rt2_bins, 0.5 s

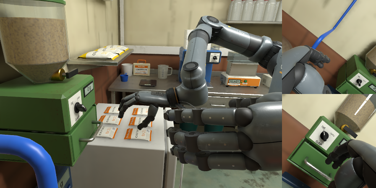R 637 61 1137, 57 0 -82, 82 -1 57, 57, tips 17 10 124, 27 83 125, 6 84 124, -16 84 121. L 486 360 1308, 50 -81 -31, -84 -54 7, 96, tips 17 13 122, 29 -106 124, 6 -107 125, -18 -107 121. Camera 561 607 1421, 8 -94 -33, -100 -9 2

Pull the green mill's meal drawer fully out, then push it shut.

1 128 128 128 128 128 128 103 128 128 128 128 128 128 128 128 128 128 128 128 128 128 128 128 128 128 0 128 128 128 128 128 128 128 128 128 128 128 128
